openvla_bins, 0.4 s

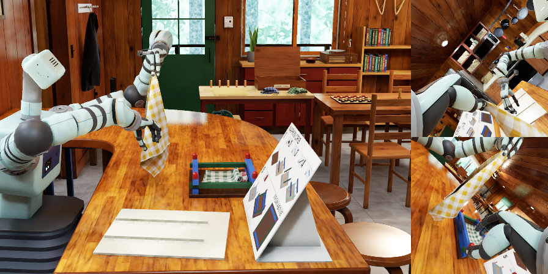R -176 20 1659, 21 83 51, 56 -53 63, 36, tips 13 15 105, 18 64 106, 3 64 105. L -172 -215 1779, 1 95 -30, -1 30 95, 0, tips 12 -38 104, 18 -41 105, 4 -34 103. Base. Camera 1626, 0 -97 -24

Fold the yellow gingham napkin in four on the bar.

128 128 128 128 128 128 114 128 128 128 128 128 128 128 128 128 128 128 128 128 128 128 0 128 128 128 128 128 128 128 128 128 128 128 128
